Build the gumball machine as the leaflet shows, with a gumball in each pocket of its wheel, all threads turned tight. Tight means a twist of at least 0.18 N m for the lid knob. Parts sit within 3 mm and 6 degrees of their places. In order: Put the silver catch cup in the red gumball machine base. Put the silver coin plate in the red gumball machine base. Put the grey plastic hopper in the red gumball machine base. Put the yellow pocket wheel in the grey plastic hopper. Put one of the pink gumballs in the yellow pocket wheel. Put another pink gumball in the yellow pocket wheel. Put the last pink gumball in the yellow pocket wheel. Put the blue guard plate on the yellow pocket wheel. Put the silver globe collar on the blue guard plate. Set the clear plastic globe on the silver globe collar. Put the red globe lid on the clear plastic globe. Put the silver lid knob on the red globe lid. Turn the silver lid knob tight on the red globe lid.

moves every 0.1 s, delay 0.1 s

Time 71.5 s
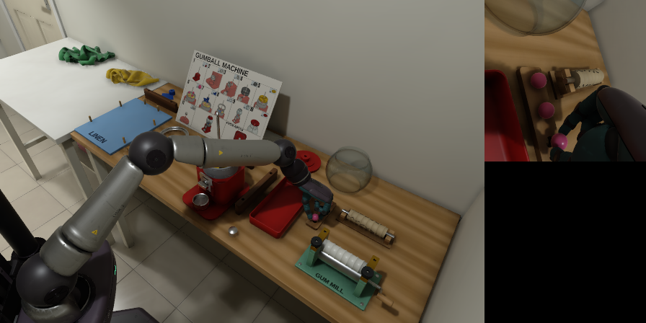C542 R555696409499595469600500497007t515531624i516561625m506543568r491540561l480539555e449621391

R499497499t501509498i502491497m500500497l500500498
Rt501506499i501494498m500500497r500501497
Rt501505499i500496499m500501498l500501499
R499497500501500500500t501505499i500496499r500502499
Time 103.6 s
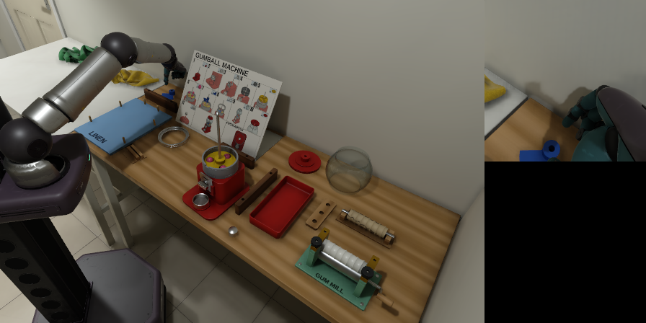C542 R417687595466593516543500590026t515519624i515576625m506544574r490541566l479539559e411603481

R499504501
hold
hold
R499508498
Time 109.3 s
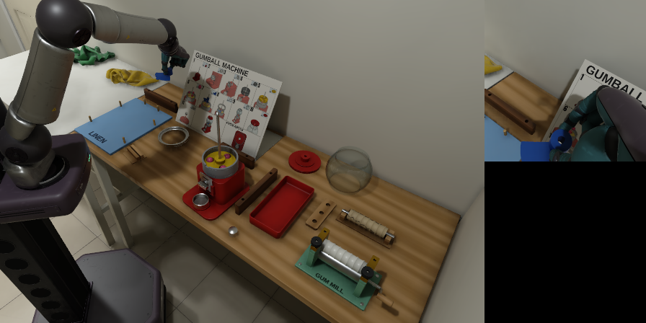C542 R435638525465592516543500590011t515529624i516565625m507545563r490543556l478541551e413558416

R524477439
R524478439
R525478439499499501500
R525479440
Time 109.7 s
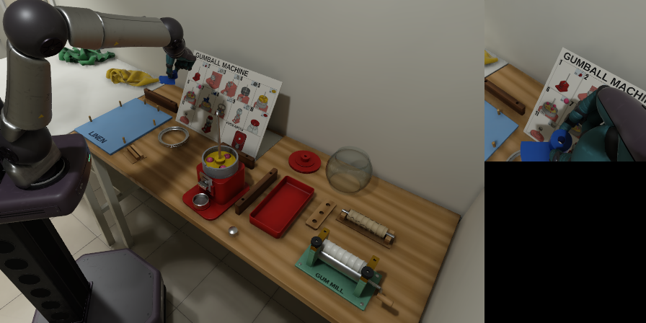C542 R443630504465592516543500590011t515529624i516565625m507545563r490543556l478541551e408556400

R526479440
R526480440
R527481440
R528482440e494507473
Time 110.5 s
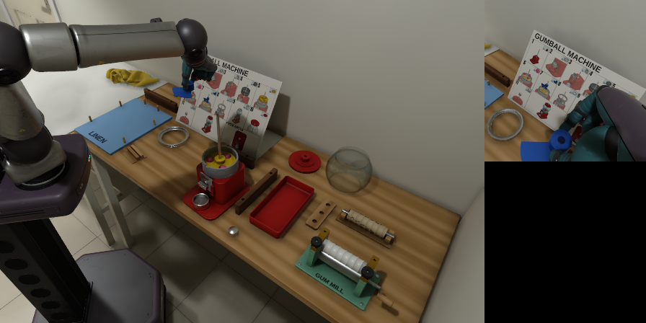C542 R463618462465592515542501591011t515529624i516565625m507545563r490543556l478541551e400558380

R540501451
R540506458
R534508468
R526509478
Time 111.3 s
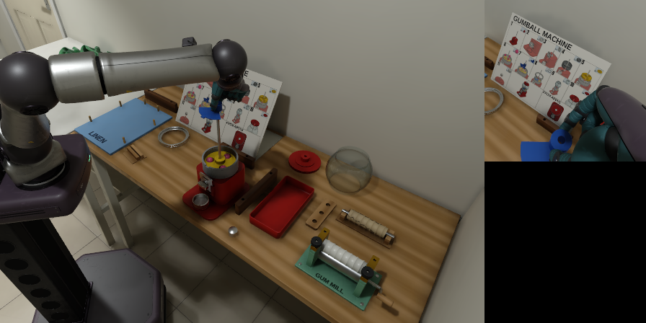C542 R483620441464592515542501591011t515529624i516565625m507545563r490543556l478541551e411569374

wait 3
R498499501
hold
Rt502513497i501488497
hold
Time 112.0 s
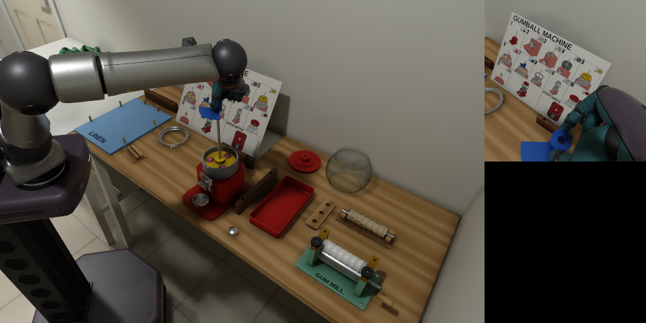C542 R483620441464592515542502591011t515529624i516565625m507545563r490543556l478541551e412568374

hold
R499502500501499500500
R499504500
R499506500501500501500
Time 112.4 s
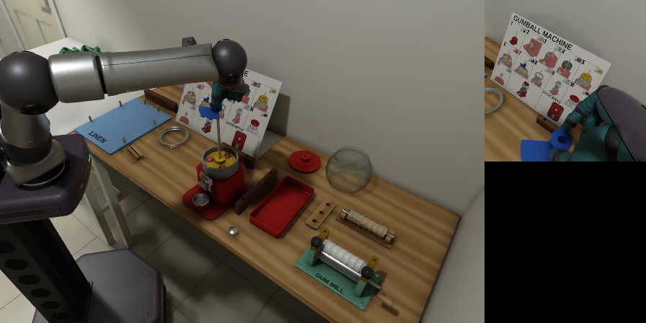C542 R483621442464592515541501591011t516529624i515565626m507545563r490543556l478541551e412569373

R498506500
R498505500
R499505500
hold
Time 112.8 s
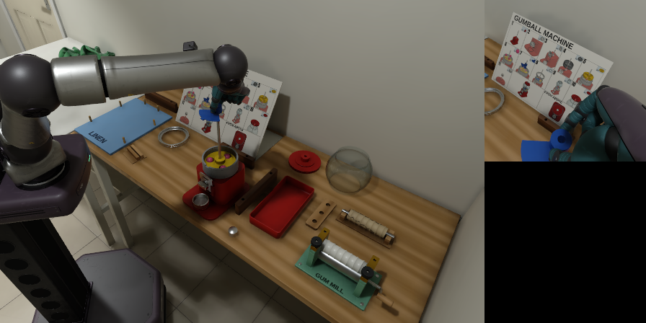C542 R483622442463592516541501591011t516530624i515565626m507545563r490543556l478541551e412569373

hold
Rt500512496i502487496
hold
hold
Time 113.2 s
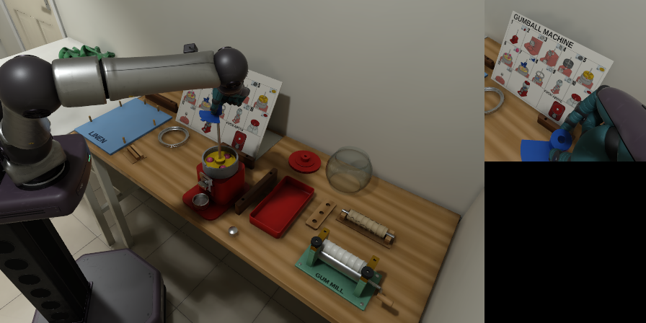C542 R483623442463592516542501591011t516529624i515565626m507545563r490543556l478541551e412570373

R498511499502497499500
R498523499504495499500
R499534498
R499539499
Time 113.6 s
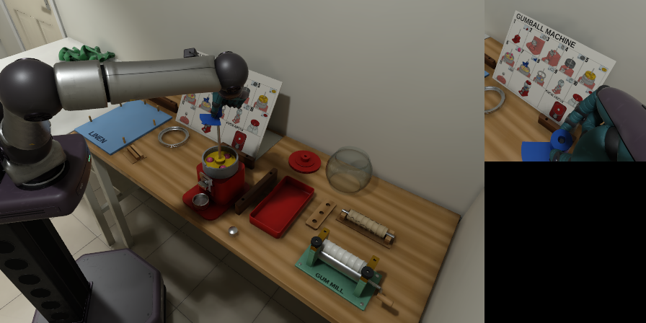C542 R483627442464592517539499592011t515529624i515565625m507545563r490543556l478541551e414572371

R499541499
R499542499
R499542500500500500500
R499542500e512519492
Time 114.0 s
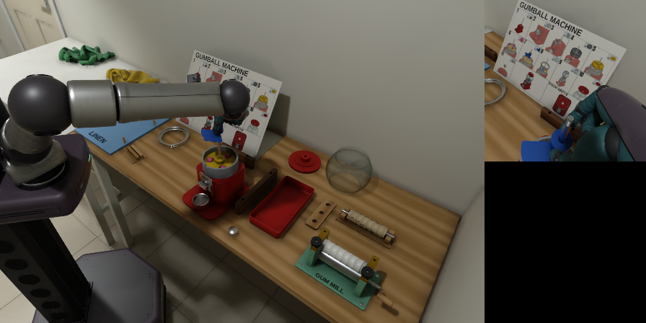C542 R483641441463591517537497593011t515530624i515565625m507545563r490543556l478541551e417577369

R498541500e511520492
R499538499
R499531499
R499524500
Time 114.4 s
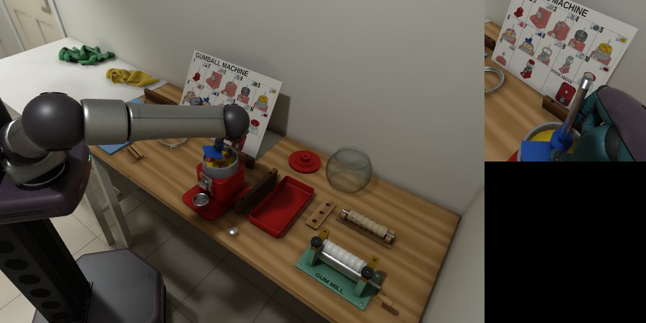C542 R483657441463591518537497593011t515530624i515565625m507545563r490543556l478541551e422585366

R498514500
hold
hold
hold
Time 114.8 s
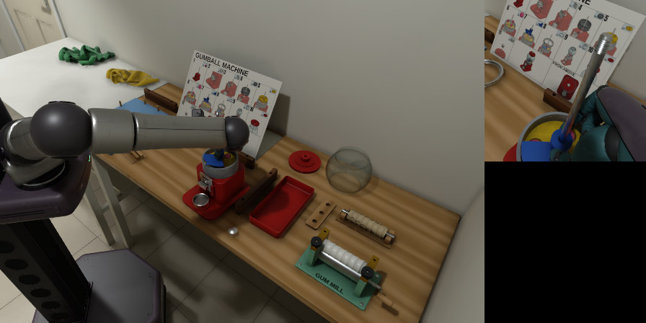C542 R483662441463591518538497593011t515530624i515565625m507545563r490543556l478541551e422586365

R499501500
R499503500500499501500
R499504500
R499504500500500501500
R499502500500502500500
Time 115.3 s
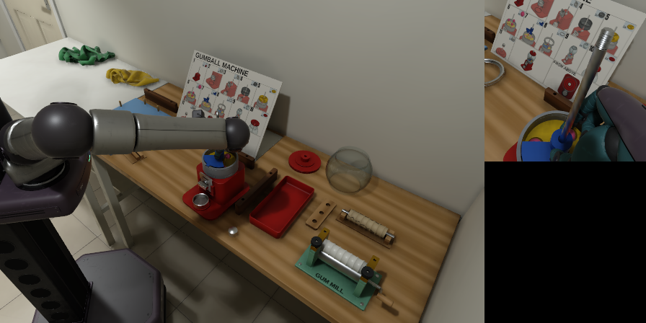C542 R483663442462591517537498593011t515530624i515565625m507545563r490543556l478541551e423587365

R499501500500505500500t500511497
R499500499500506500500
R499500499500506500500
R499500500500502500500
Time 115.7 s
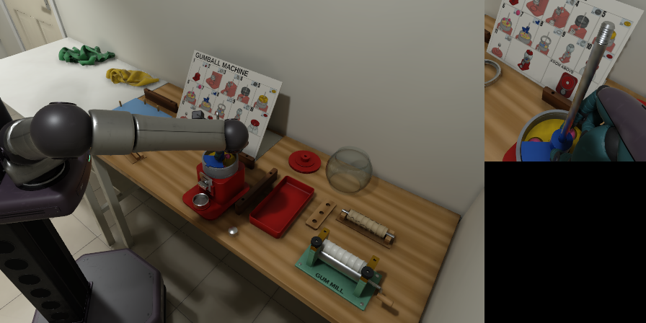C542 R483664442463591519541498591011t515530624i515565625m507545563r490543556l478541551e422587365

R499500500500498500500
R499501500
R499502500
hold
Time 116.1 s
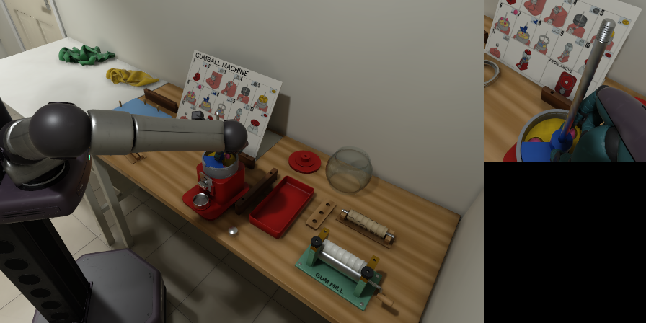C542 R483664442462591519541498591011t514530624i515565625m507545563r490543556l478541551e423587365

R499501500
hold
hold
hold
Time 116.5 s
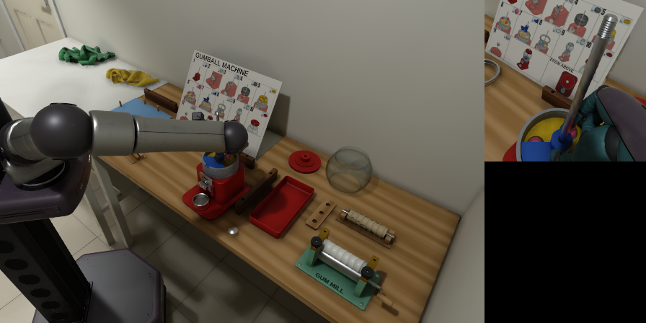C542 R483665442462591519541498591011t514530624i515565625m507545563r490543556l478541551e423587365

Rt500506499i501493499
Rt499500500i500499500
Rt500498500i500502500
Rt500496500i500504500
Rt500494500i500506500m500500502r500499502l500499502
Rt500494500m500499507r500499504l501497503
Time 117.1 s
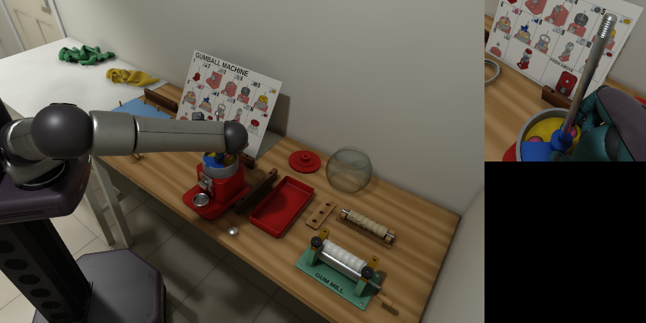C542 R483665441462591519541498591017t514525624i515570626m507545563r490542557l478541551e423587365

Rt501496500m500498508l500498505
Rm500499507r500499506l500499503
R500494499m500500505r500499505l500500502
R504486498m500500502r500499505l501500502
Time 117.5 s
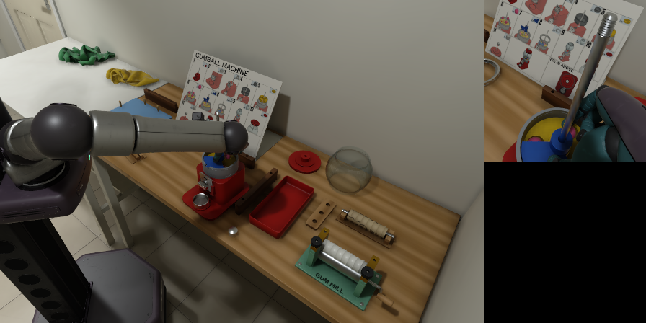C542 R483665441462591519541498591021t515522624i515573626m507543571r490541562l478539556e423587365

R509478496m500500502r500500502
R515476494r500500502
R518479495500497499500l500500502
R519484500499491498500
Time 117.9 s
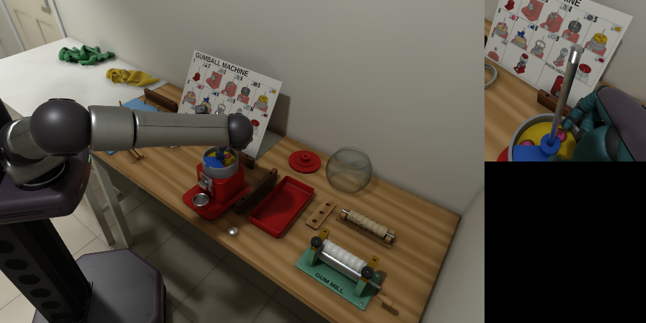C542 R487658440463591519541498591022t515521624i515573626m507543574r490541566l479539558e423586366

R517489510499486496500
R514493522499482495500
R506497534499479495500
R496500542499478494500
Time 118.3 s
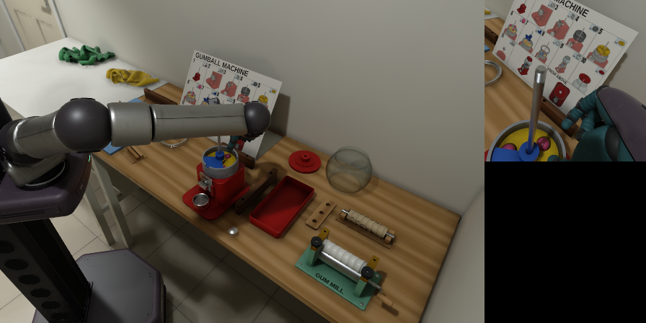C542 R493655444464593512525497597022t515521624i515573626m507543574r490540566l479539559e429589372

R483502548500478494500
R471502551500479494500
R463503551501480495500
R458504550501481495500e506498518
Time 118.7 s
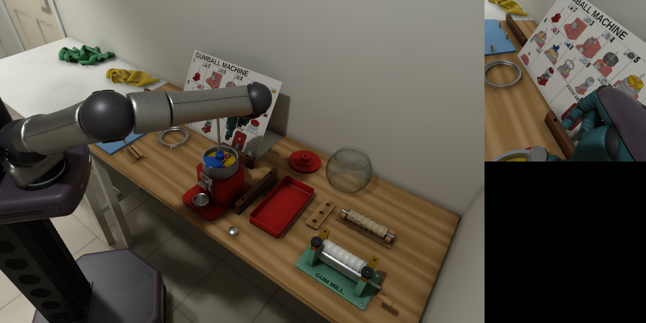C542 R487655460469595502498497600022t515521624i515573626m507543574r490540566l479539559e436591382

R456508548501483496500
R454511546501484496500
R455515544501488497500
R455519543501493498500
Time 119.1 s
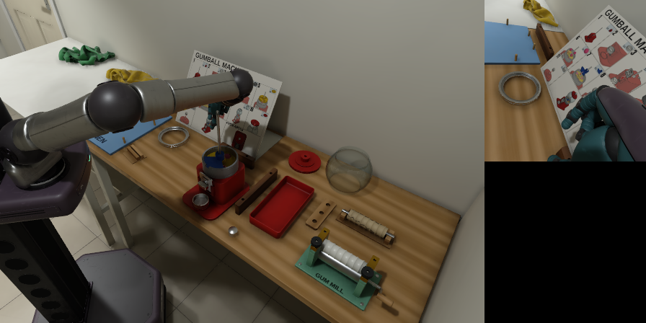C542 R473659477474596497477497597022t515521624i515573626m507543574r490540566l479539559e437590389

R456523541501497499500
R456527538
R457531536
R458535534
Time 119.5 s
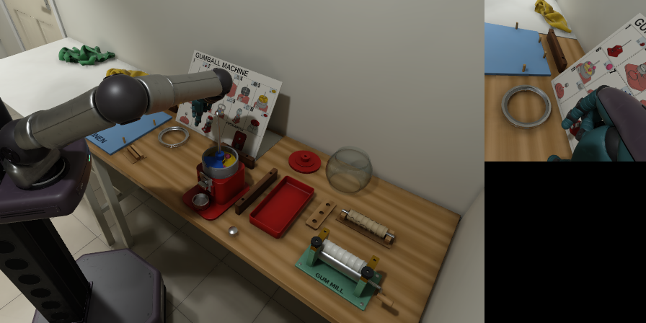C542 R455669493475597496472497596022t515521624i515573626m507543574r490540566l479539559e440590397

R459537532
R459538531
R460538529
R462537526
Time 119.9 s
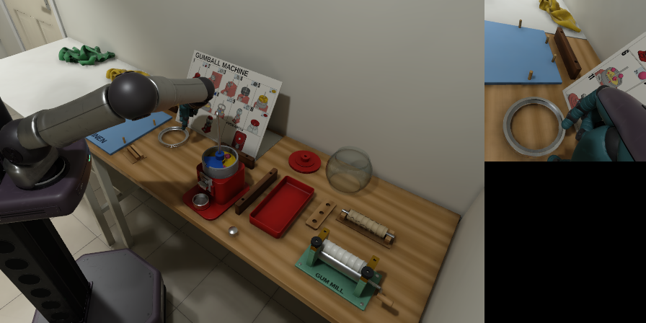C542 R441682505475597496472497596022t515521624i515573626m507543574r490540566l479539559e443594406

R468532522
R475525517
R483516511
hold
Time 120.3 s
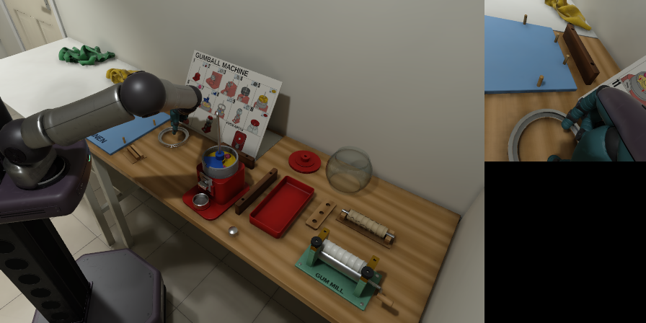C542 R432692511475597496472497596022t515521624i515573626m507543574r490540566l479539559e445597413

hold
hold
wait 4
R500499498
hold
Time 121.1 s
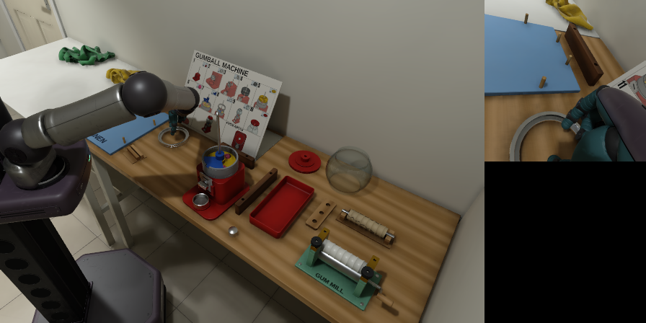C542 R431693512475597497473496596022t515521624i515573626m507543574r490540566l479539559e445598414

hold
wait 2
Rt500493502i500509500m499501505r500500501
Rt498475501i500526497m498513525r499501515l501499504
Rt499458493i501544488m496546540r496524541l499507530
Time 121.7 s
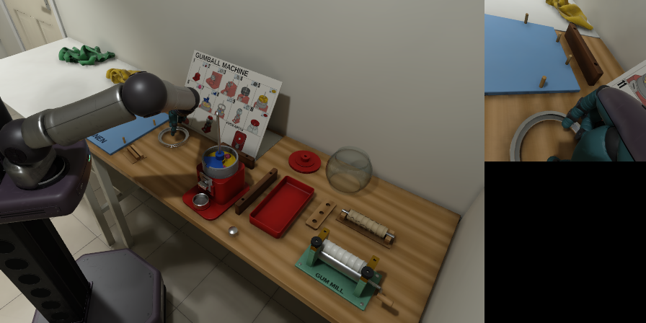C542 R431693512475597497473496596036t515513626i515583626m506545582r490540570l479538560e445598414

Rt500454484i505545483m497577530r494564545l494540546
Rt499466483i504528487m499575509r497582524l488578526
Rt500482486i505515490l490576499
Rt501493493m501517493r503528492l496546482
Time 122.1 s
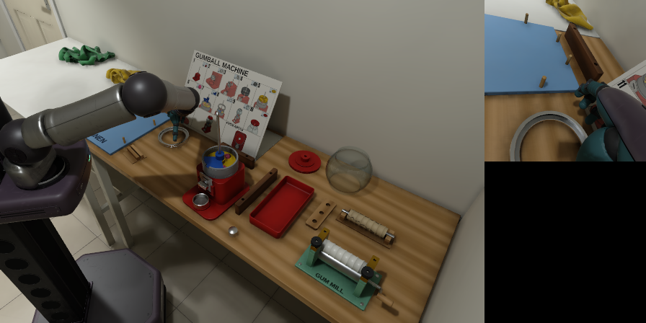C542 R431693512475597496473496596096t514468611i519625610m503622613r485609614l470594605e445598414

Rr502514493l501517485
R499500499t501503504i501497504m500495505r501500502l504499500
R499505499t500504504m500495504r500499503
R499511500t500505504i500496504m500495504r500495504
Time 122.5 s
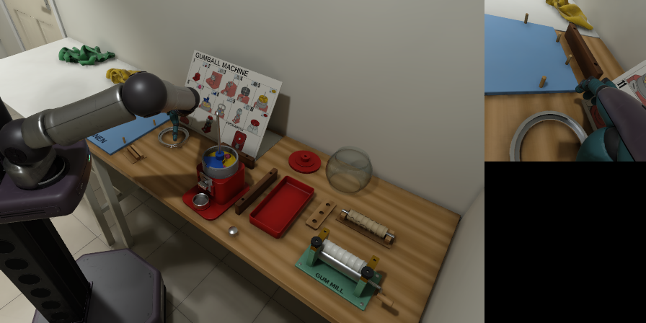C542 R431694512475597497473496596096t515466610i521627610m504626612r487625610l472617592e445598414

R499515500t500505504i500494505m500495504r500497503
R499516500t500504503i500495504
R499516499t500503502
R500515498t500501500i500498501m500499500
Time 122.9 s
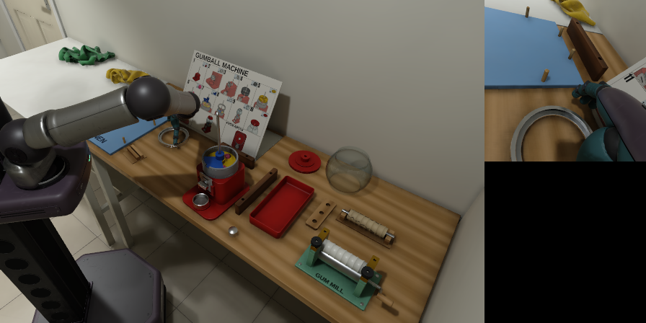C542 R431699512475597496472496596096t515472614i521621615m504622616r488622613l472615594e446602415

R500514498t500502501i500497502m500498501
R499513499i500499500m500499500
hold
R499504499i500501499
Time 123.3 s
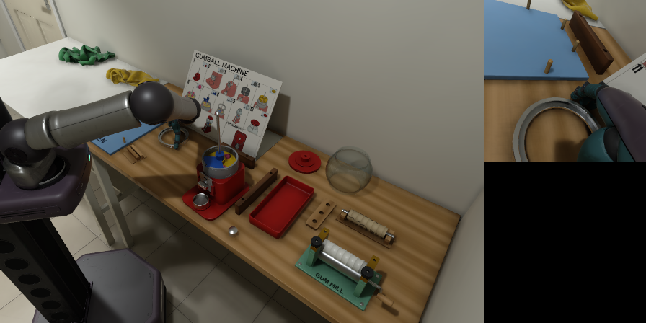C542 R431704512475597497473496596096t515474615i521619616m504620616r488622613l472615594e447605416

Rt500499500m500501500
Rt500502502i500496503m500496504r500493504l499495504
Rt500505503
Ri500496503m500494504r500494504l499494505
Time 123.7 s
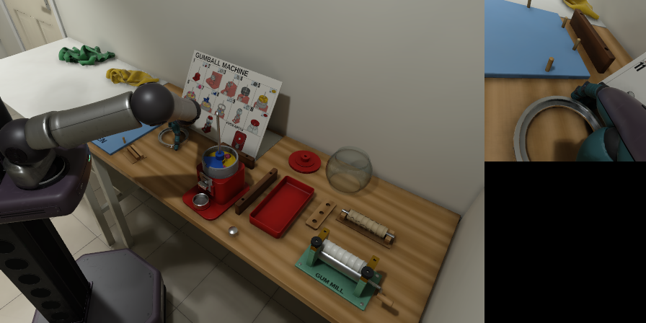C542 R431704512475597497473496596096t515475616i521617617m504620618r488617615l472609599e448605416

R499500499i500496503m500493504r500495503l500492505
Ri500495503m500492504r500495503
Rt500498498i500498501m500492504r500494503
Ri500500499m500491504r500494503l500499500
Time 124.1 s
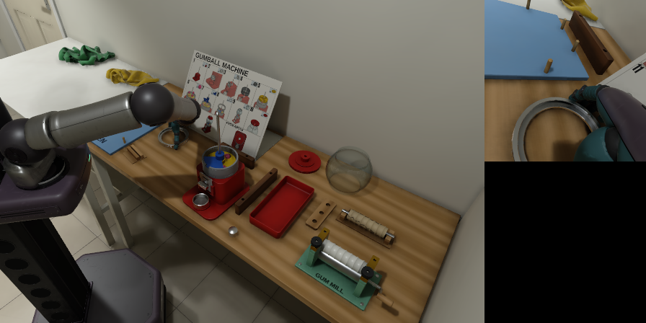C542 R431704513475597498473495596096t515477617i521614620m504617621r488614618l472602604e448605416

Rm500491504r500494503l500501500
Rm500490504r500494503l500503499
Ri500502499m500490503r500493503l500505497
Ri500502499m500489503r499493502
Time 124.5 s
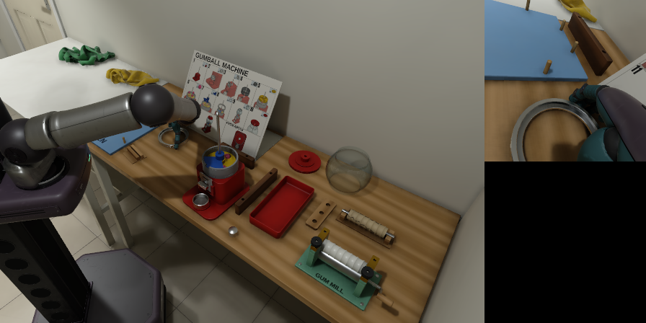C542 R431703513475597498473495596096t515475615i521615618m504616623r488612620l472604603e448606415

Rr499498501
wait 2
Rt500502501m500495501r500497501l499502499
Rt500505503i500498501m500493501
Rt500509504i499496502m500492501r500496501
Rt500509504i499495502m499492502
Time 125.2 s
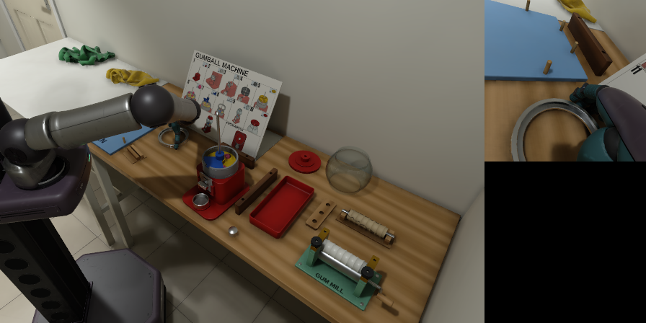C542 R431703513475597499473494596096t515478617i521615618m505613623r488611620l472605602e448606415

Rm499491502l500499501
Rt499507502i500496502m499491503
Rt498506502i500495502m499490503
Ri500494503
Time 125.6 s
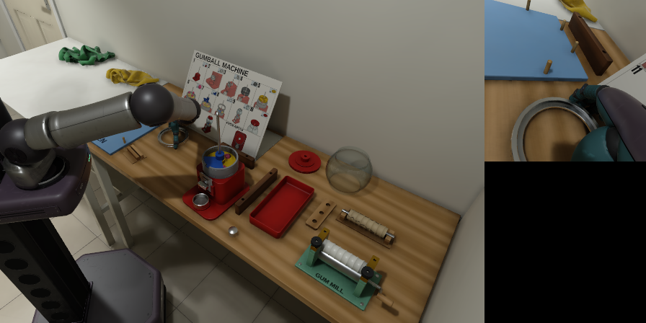C542 R431703512475597498472495596096t516482619i521614619m505613623r488610620l472604602e448605416

R499503498
R499497498
R499491498
R499486498t498505501m500489502l500501500
R499484499
R499488499
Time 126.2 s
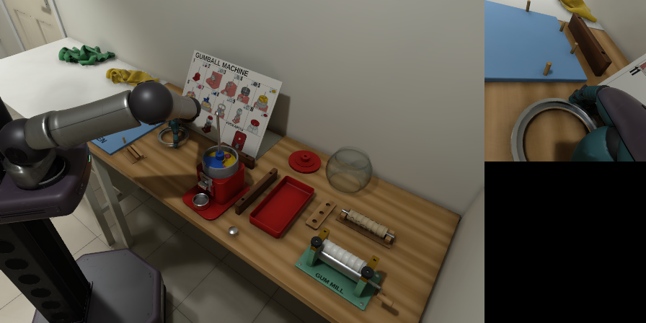C542 R431700512475597497473496596096t516481619i521614619m504612624r488608621l472604602e447602415

R499493499t497505501m501490502l500499500
hold
hold
hold
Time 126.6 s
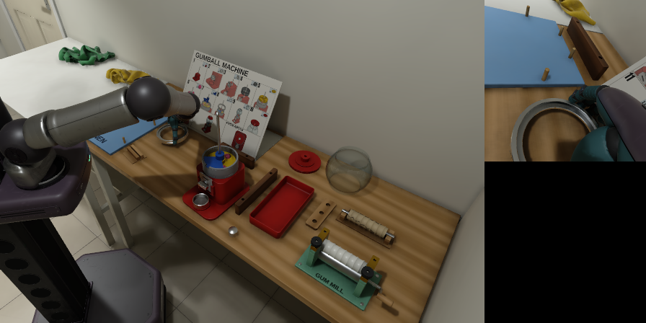C542 R431698512475597497472496596096t515481619i521613620m504612624r488608621l473601604e446601415

R497487501500502500500
R494474503500504500500
R490459506500506500500
R487449507501508500500
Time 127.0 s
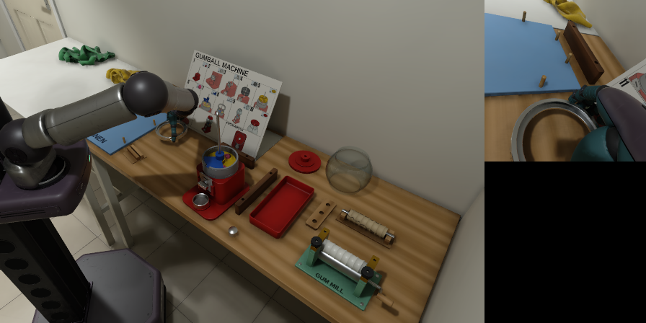C542 R430691513475597497476497597096t514481619i521613620m504612624r488608621l473600605e444595415

R485442509501510500500
R485439509500511500500
R485438510500511500500t500506502l499504498
R485438510500511501500
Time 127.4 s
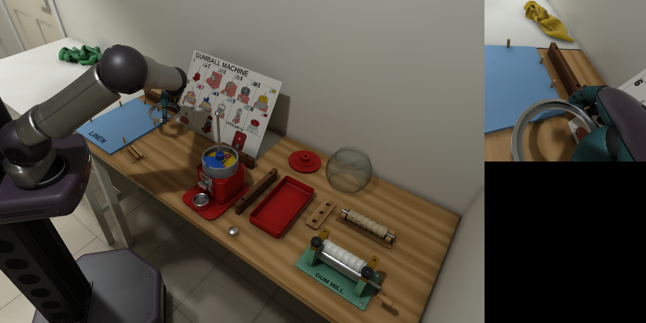C542 R425670517475597501489496599096t514481619i521613620m504612624r488608621l473600604e434578414

R484438509500510501500e466461495
R484438509500509501500
R484438509
R485438510
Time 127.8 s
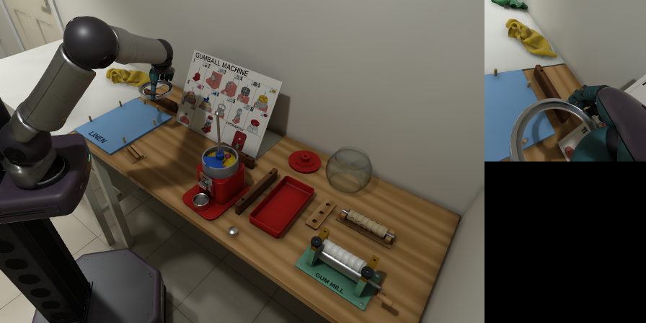C542 R420652520475597504499496600096t516481619i521613620m504612624r488608621l472604603e424567412

R485438510t498505501r499499501
R485439510
R485441509
R486446508r500497501
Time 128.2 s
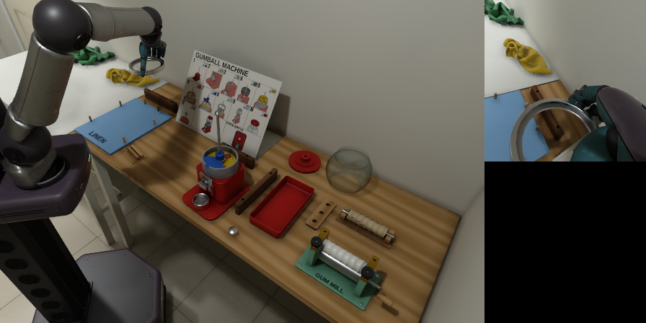C542 R415628525475597504500496600096t515481619i521613620m504612624r487608621l472604603e411557412

R489456506
R492467504
R495480502
hold
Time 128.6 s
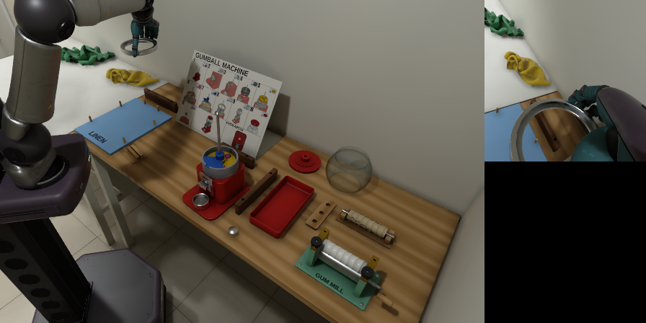C542 R412615527474597504500496600096t515481619i521613620m504611624r487607622l472604603e406554412

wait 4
R499500498
hold
hold
hold
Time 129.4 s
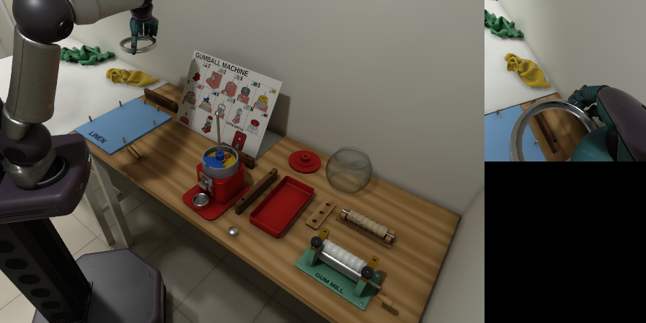C542 R411615527474597504500496600096t515481619i521613620m504611624r487607622l472604603e406554412

hold
B502496500
B506488500
B512480500
B516472500
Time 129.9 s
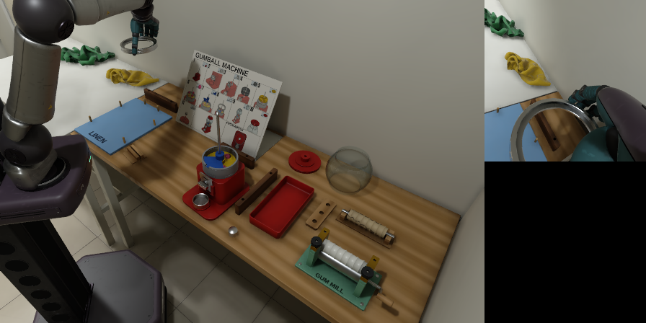C542 R414615523474597504500496600096t515481619i521613620m504611624r487607622l472604603e409554408

B520465501
B524458501
Rt497505501i500496501m502491502r500497501 B527453500
B529449500
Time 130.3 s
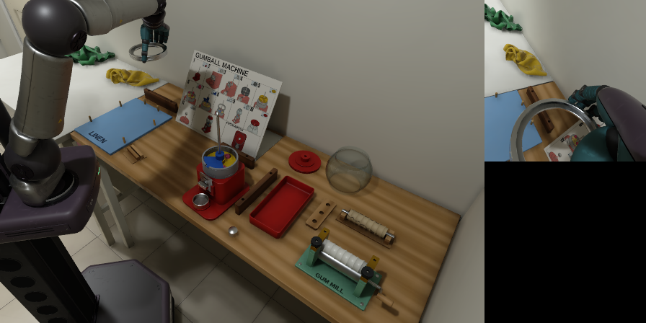C542 R425615510474597504500496600096t515481619i521613620m504611624r487607622l472604603e418554397

B531445501
B533442501
B534440500
B535440500
